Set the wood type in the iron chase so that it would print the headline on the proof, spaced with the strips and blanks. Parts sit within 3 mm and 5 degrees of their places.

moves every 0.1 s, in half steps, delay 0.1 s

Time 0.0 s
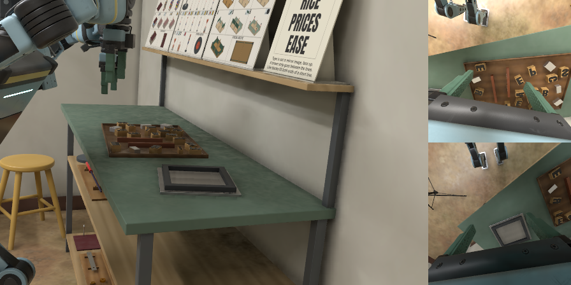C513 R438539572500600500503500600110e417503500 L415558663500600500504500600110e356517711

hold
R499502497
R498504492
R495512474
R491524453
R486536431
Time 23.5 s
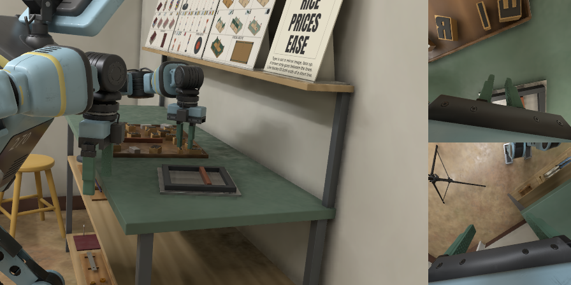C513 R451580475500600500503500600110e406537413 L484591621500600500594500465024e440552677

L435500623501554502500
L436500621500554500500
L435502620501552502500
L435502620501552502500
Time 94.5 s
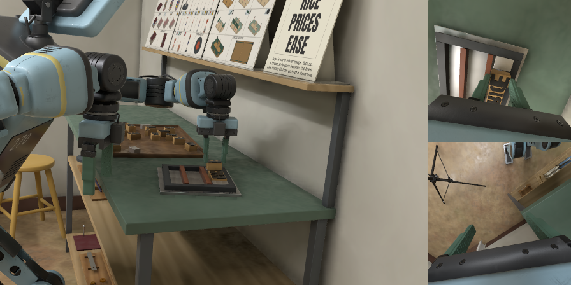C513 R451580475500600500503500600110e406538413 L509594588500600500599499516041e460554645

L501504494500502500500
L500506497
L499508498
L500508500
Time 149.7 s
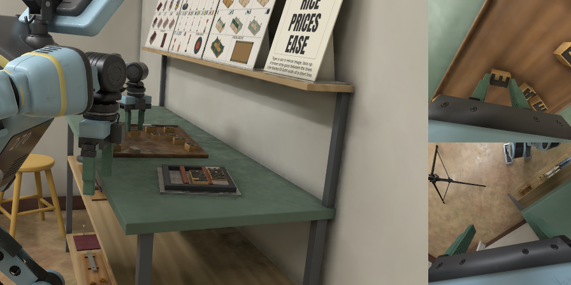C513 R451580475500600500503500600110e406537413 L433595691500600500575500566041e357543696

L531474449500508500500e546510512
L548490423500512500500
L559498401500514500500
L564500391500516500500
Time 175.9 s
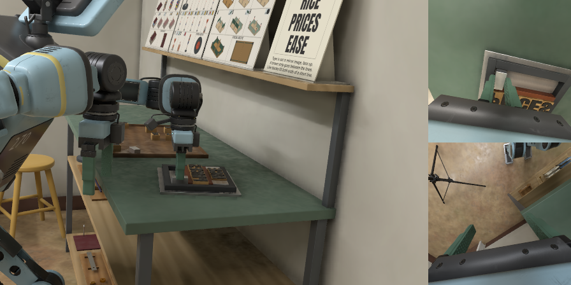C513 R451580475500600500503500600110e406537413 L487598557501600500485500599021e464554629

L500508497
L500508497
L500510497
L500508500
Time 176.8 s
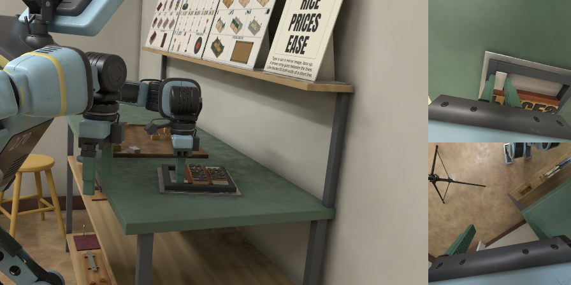C513 R451580475500600500503500600110e406537413 L487600557501600500485500599021e464555629

hold
hold
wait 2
L500492500
L501480502
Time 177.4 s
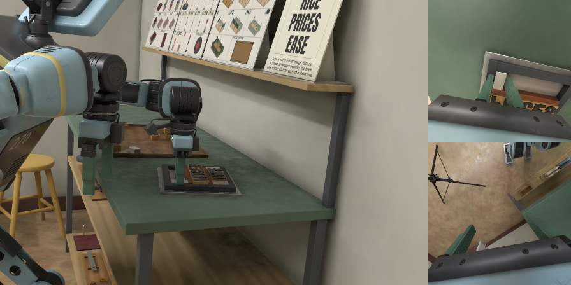C513 R451580475500600500503500600110e406537413 L487600557501600500485500599027e464555629

L498456510500504500500
L495436525500510500507
L491432559500520500500e490444557
L485444589501532502500e480444583
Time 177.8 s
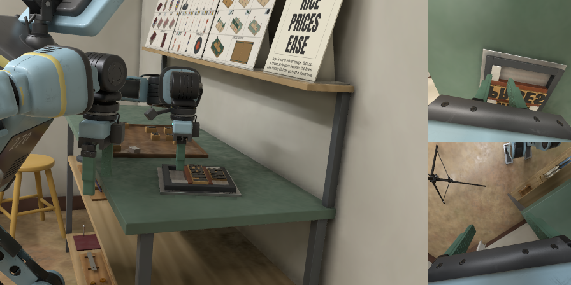C513 R451580475500600500503500600110e406537413 L486590561501600500491500600034e464551631

L481466613501542502500e468476603
L480488627501546502500e456498613
L478500634501548502500
L476500633501550502500
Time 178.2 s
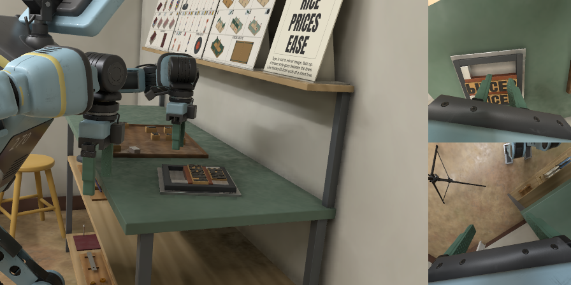C513 R451580475500600500503500600110e406537413 L482583586501600500522500598034e457544652

L476502633501550502500
L478502634501548502500
L476504633503548500500e408502590
L477504630503548500500e403502581
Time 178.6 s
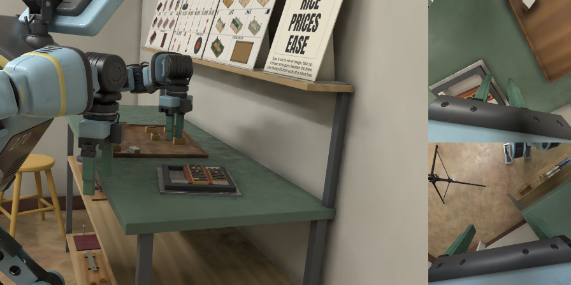C513 R451580475500600500503500600110e406537413 L477584615500600500556500583034e441547676

L480508622501546502500e408500564
L483512609501540502500
L486514578501530502500
L491514546501518502500
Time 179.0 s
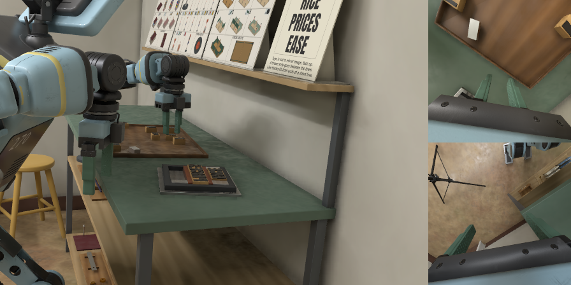C513 R451580475500600500503500600110e406537413 L472585639500600500579500562034e421547691

L498508520502508499500
L499504506
L500502500
hold
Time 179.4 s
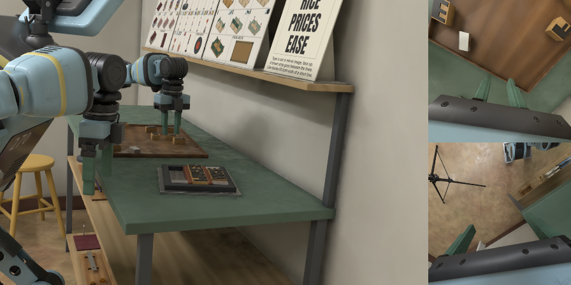C513 R451580475500600500503500600110e406537413 L471587643501600500582499557034e415548693

hold
B499500500
B496496500
B491488500
B485479500
B480473500
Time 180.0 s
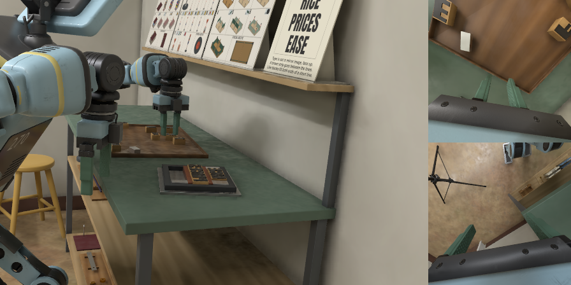C513 R450580474500600500503500600110e404537411 L470588642500600500582500557034e413548691

B477471500
B478471500
B481474500
B485480500
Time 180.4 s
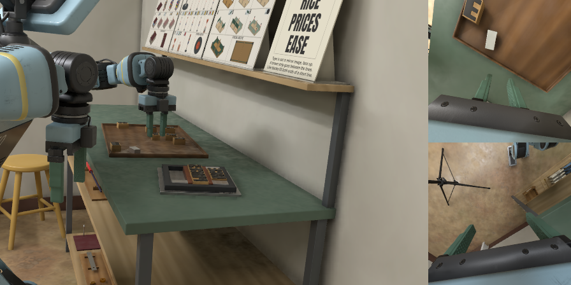C513 R439580461500600500503500600110e394537400 L459587630501600500582499557034e404548679

B491489500
hold
hold
hold
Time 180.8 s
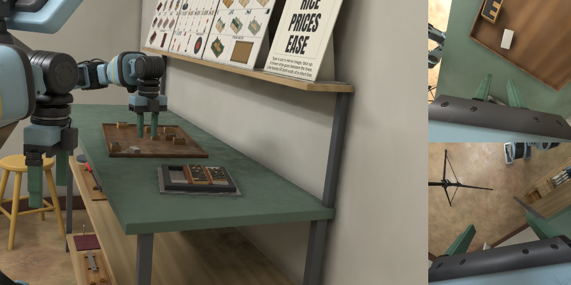C513 R434580455500600500503500600110e389537394 L455587624501600500582499557034e399548674

hold
hold
hold
hold
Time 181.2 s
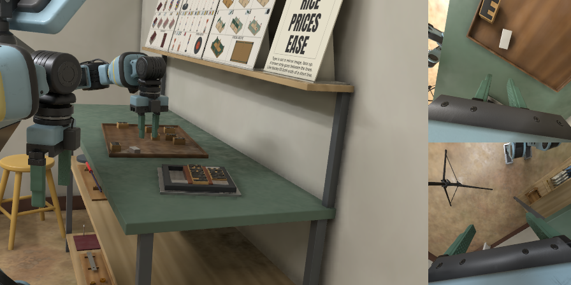C513 R435580456500600500503500600110e390537394 L455587624501600500582499557034e399548674

L497506505
L489512512
L477518529500500503500
L465524546
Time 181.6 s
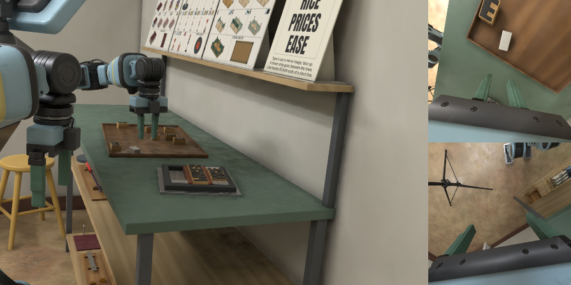C513 R435580456500600500503500600110e390537394 L454588625501600500582499557034e398548675

L457522555500502500500
L456518557
L467516545
L479516528
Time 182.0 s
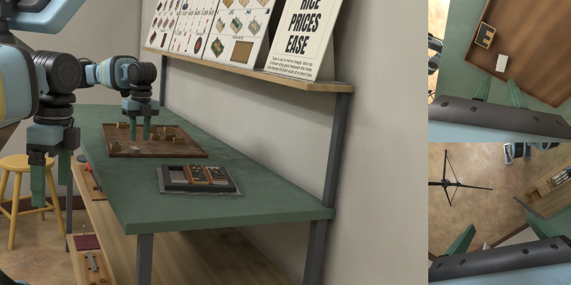C513 R435580456500600500503500600110e390537394 L446593636500600500583500556034e383548679

L490512513
L498508504
hold
hold
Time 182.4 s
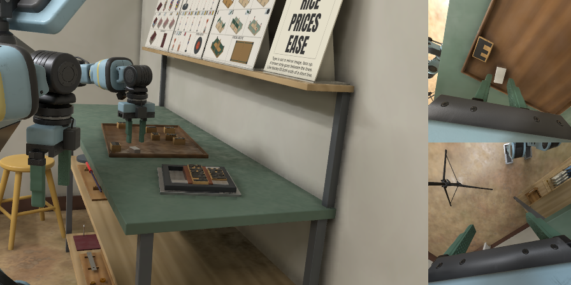C513 R435580456500600500503500600110e390537394 L443596640500600500583500556034e378547680

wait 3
L498504501
L498510501
L498518501
L500524500
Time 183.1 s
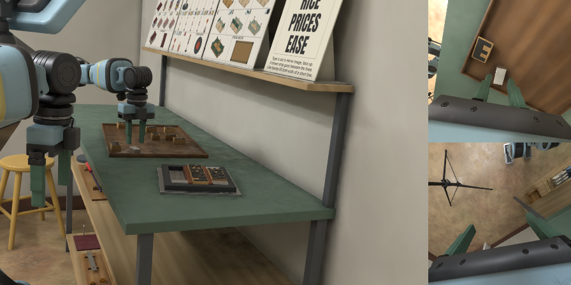C513 R435580456500600500503500600110e390537394 L443597640500600500583500556034e378548680

L500520500
L500512500
L500506500
hold
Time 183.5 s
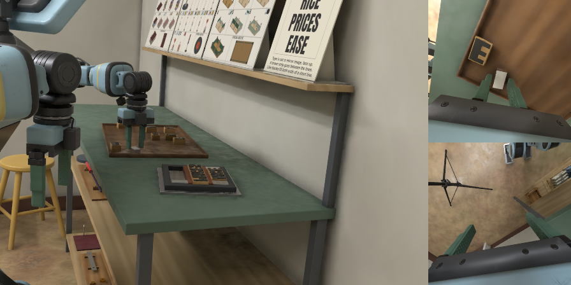C513 R435580456500600500503500600110e390537394 L443601641500600500583500556034e378548680

hold
hold
L500500500500500500466
hold
hold
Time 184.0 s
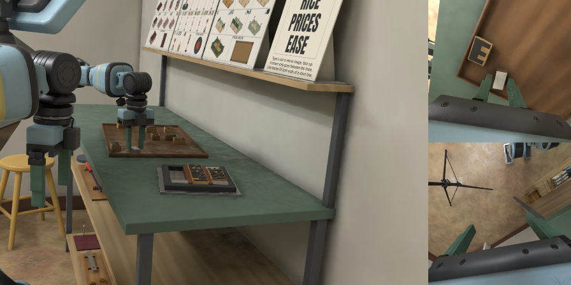C513 R435580456500600500503500600110e390537394 L443601641500600500583500556026e378548680

hold
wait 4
L500492500
L500480500
L502460499500498500500
